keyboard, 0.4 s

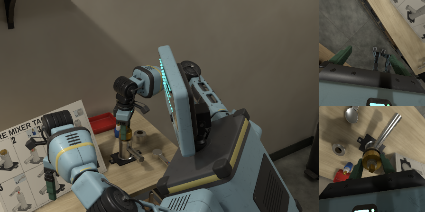R -91 1032 1484, 0 100 0, -18 0 -98, 49. L -246 899 1022, 0 100 0, 33 0 94, 110. Base. Camera 1157, 2 52 85, 100 -4 0

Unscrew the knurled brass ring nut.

R> q50 x10
